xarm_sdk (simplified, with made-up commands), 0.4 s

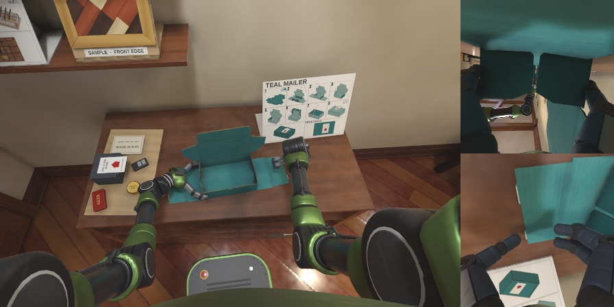R 534 -297 41, 19 24 -95, -11 97 22, 47, tips 0 -33 129, 12 31 131, -12 31 131. L 505 61 43, 3 -91 -41, 100 4 0, 126, tips 0 83 139, 12 -86 139, -12 -88 137. Base. Camera 99 -8 960, 49 -6 -87, -11 -99 0
right.set_servo_cartesian([533.7, -296.8, 41.3, 166.8, 12.2, -176.2])
right.set_gripper_position(316)
right.move_thumb(0.0, -32.7, 129.1)
right.move_index(11.5, 31.3, 130.6)
right.move_middle(-11.5, 31.3, 130.6)
left.set_servo_cartesian([505.1, 61.1, 42.5, -179.4, 66.0, 92.7])
left.set_gripper_position(850)
left.move_thumb(0.0, 82.8, 139.5)
left.move_index(11.5, -86.3, 138.7)
left.move_middle(-11.5, -87.9, 136.9)
base.move(0.0, 0.0, 0.0)

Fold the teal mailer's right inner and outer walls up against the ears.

right.set_servo_cartesian([530.6, -296.5, 18.4, 169.5, 12.2, -176.2])
right.set_gripper_position(317)
right.move_thumb(0.0, -32.7, 128.7)
right.move_index(11.5, 31.6, 130.7)
right.move_middle(-11.5, 31.6, 130.7)
left.set_servo_cartesian([503.1, 60.3, 39.9, -179.6, 66.0, 92.5])
left.move_thumb(0.0, 56.7, 148.5)
left.move_index(11.5, -49.4, 149.7)
left.move_middle(-11.5, -74.2, 143.2)
